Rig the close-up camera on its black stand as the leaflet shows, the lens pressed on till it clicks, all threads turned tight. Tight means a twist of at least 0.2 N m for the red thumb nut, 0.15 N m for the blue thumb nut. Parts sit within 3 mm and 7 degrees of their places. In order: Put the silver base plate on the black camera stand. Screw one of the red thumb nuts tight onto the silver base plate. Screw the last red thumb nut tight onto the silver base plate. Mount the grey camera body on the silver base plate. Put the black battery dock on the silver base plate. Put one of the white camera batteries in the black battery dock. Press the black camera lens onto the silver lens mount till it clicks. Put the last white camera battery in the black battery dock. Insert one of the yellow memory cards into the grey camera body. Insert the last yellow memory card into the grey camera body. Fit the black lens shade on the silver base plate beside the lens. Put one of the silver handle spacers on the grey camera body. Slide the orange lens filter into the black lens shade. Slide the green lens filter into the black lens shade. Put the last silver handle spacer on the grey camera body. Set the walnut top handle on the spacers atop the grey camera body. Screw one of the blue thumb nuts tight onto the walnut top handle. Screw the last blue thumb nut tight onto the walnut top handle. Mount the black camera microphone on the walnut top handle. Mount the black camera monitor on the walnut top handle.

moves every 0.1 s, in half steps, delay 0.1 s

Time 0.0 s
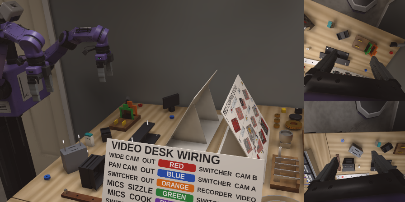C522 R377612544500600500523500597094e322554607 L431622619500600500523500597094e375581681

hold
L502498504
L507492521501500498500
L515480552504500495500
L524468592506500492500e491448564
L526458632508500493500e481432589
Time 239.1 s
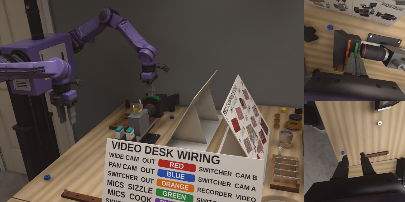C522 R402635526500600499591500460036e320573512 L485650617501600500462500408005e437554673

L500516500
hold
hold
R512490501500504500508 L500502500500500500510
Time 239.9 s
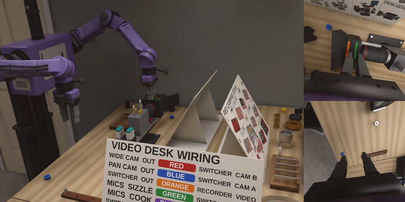C522 R409636526499600499587500451044e327569513 L485650617501600500462500408015e437554673

R590586502500540500500 L497418513
R593590501500542497500 L491410541
R592590503500542497500 L483410571
R590590504500542497500 L476416596e462426582
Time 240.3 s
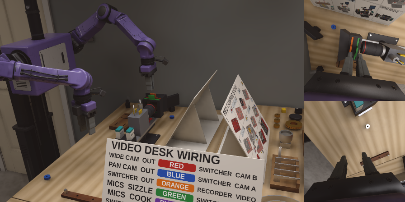C522 R422649526498600499575501434044e341568514 L485638620501600500462500408015e435548676

R590590504500542497500 L473418606500500503500e454430588
R590588504500540497500 L474420609
R587588502500540497500 L474422609
R574584499500534497500 L474426602
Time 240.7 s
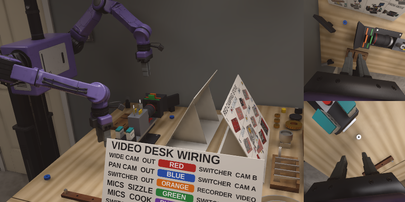C522 R437664526498600500557501418044e359574518 L481625637501600499462500408015e428537691

R558578500500526497500 L476436593
R533568500498516496500 L481468574
R517554501 L485498555
R504536498 L491514531
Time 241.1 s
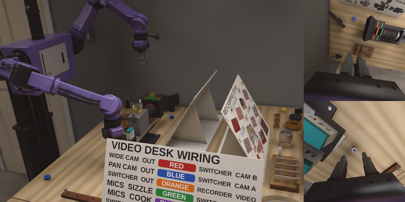C522 R446677526499600499545500410044e372585524 L477616653501600499462500408015e419530707

L496512515
hold
hold
hold
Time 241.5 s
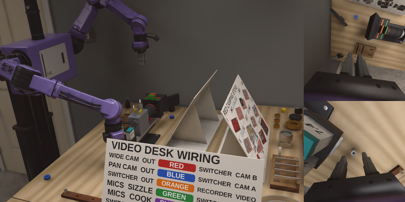C522 R446680526500600499544499410044e372586524 L476617655500600500462500408015e419530708

hold
R500516503
R501534506502498501500
R501550506
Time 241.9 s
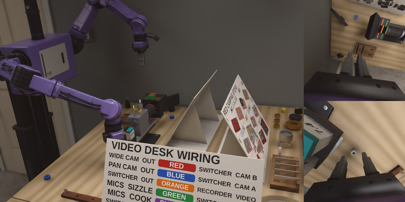C522 R446682526500600499545500410044e373587525 L476617655500600500462500408015e419530708

R500550503
R500542500
R500530500
R500518500
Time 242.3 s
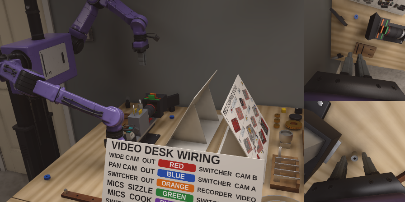C522 R446689527499600500545500411044e374592526 L476617655500600500462500408015e419530708

hold
hold
hold
R500500500500500500460
R500500500500500500460
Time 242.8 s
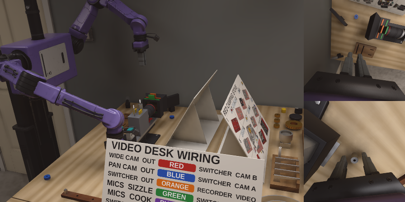C522 R447690527499600500545500411044e375592526 L476617655500600500462500408015e419530708

R500498500500500500460
hold
R499496502
R498478499
